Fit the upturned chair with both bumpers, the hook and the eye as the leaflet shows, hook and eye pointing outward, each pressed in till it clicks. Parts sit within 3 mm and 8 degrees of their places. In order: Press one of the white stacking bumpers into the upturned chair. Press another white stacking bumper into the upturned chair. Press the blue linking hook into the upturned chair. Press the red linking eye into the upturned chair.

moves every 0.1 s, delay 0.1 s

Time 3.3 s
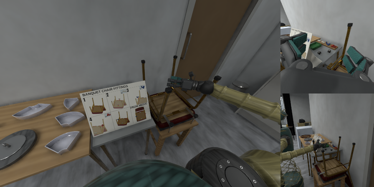C540 R554588393411507544544533584112e681578274

hold
R499498500
R499493500e501493499
R500486499e500487499
R500480499e500481499
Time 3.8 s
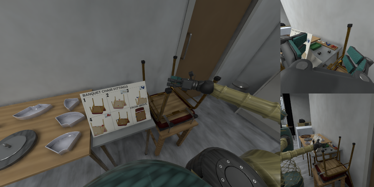C540 R554588393411507544544533584112e680579274

R499476499e500477500
R499473500e500474501
R499477500e500479500
R499480500e500482500
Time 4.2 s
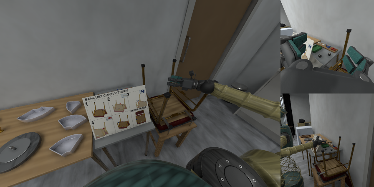C540 R554586393411507544544533584112e681578274

R500480500e500480500
R500478500e500478500
R499479499e500479500
R499482499e499482501
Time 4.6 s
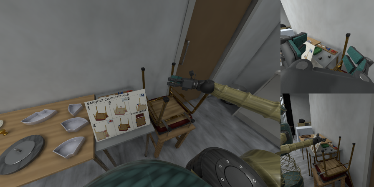C540 R554586393411507544544533584112e681578274

R499481500e500482500
R500479500e500480500
R499479499e500480500
R499482499e500482499
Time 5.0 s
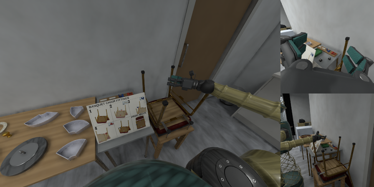C540 R554586393411507544544533584112e680578274

R499483500e500482500
R500485500e500482500
R500489500e500487500
hold
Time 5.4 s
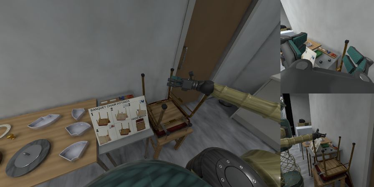C540 R554588393411507544544533584112e681578274

R499498500
hold
hold
R497500500
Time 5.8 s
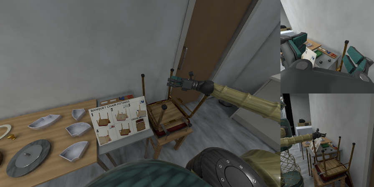C540 R554588393411507544544533584112e680577274

R489504505502500501500
R479509510504501502500
R472512514504501502500e495516530
R469514515504501502500e492513536
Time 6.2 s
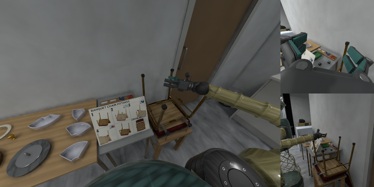C540 R548590396411503545544531584112e680581279

R470514514504501501500e492513534
R474512511504501500500e492511529
R479509509503501500500e493509523
R481509508503501500500e493509521
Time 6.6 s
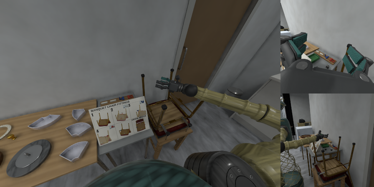C540 R536596402411499546544526586112e676587293

R482508509e492509521
R482508508502500499472e492508520
R485507506502500498500e494504516
R487506504501500498500
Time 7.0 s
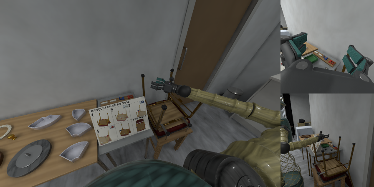C540 R528600405411498546545523586107e673591302

R488506504501500498500
R488505505501501498500
R488505505501501498500
R488505504501500498500
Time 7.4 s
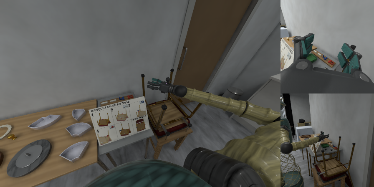C540 R523603408412500547546520586084e670593308

R488506504501500498500
R488506504501500497500
R489505503501500495500
R489505502500500494500
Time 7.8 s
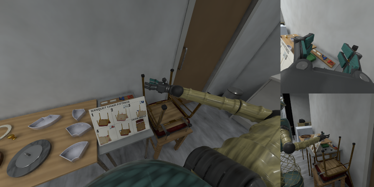C540 R518605410412503547547517587084e668594313

R489505501499501494500
R489505502499501494500
R489505502500500495500
R490505502500500494500
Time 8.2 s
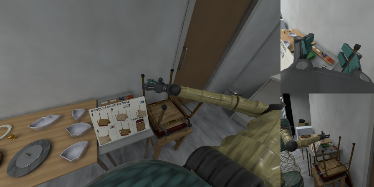C540 R514608411413511548549514586084e666590319

R493504501499501493500
R495503499498502492500e496465511
R495503498497502491500
R494502498497501491500e491458514
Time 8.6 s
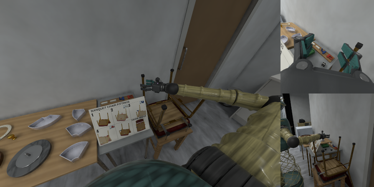C540 R511610411415520549551510585084e663581324

R492504496495502488500e486448517
R492503496494504485500e482433518
R492502495493505483500e475427519
R491503494493506483500e470430519
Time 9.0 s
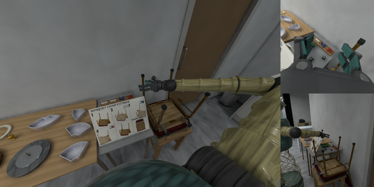C540 R508612410423539550557506582084e658558330

R486505495492507484500e460435524
R479507498491509485500e449438530
R470509502492510487500e439443536
R463511505494510491500e435457538
